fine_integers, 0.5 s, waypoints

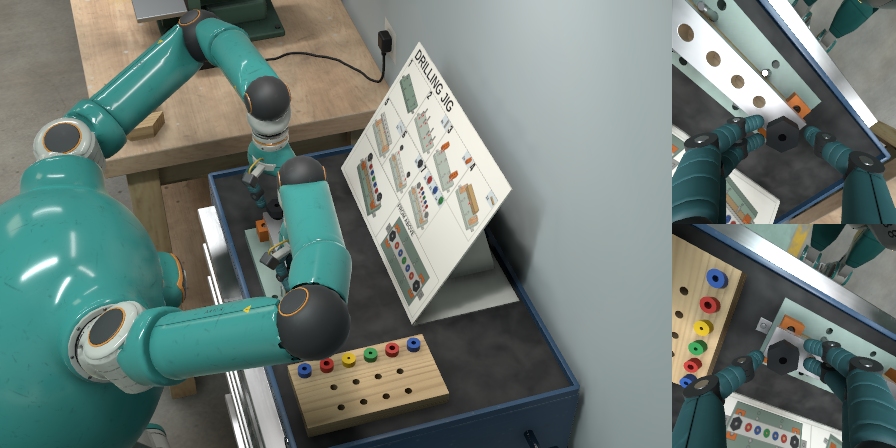R 364 -134 88, 0 1 -100, -42 91 1, 43, tips 0 -31 146, 12 29 146, -12 29 146. L 383 76 86, 0 0 -100, -62 79 0, 43, tips 0 31 146, 12 -30 146, -12 -29 146. Base. Camera 9 -1226 1313, 25 68 -69, 93 -36 -2
36389,-13389,8804,-6720,30679,153,4294,0,-3089,14569,1152,2930,14633,-1151,2899,14620,38295,7554,8565,-10213,29698,4,4313,0,3086,14576,1152,-2960,14629,-1151,-2915,14648,0,0,0

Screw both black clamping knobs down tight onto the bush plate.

36401,-13418,8876,-21411,22852,22,4318,0,-3148,14563,1152,2942,14626,-1152,2830,14607,38293,7560,8644,-23956,20270,9,4348,0,3062,14573,1152,-2972,14622,-1151,-2926,14641,-7,19,0
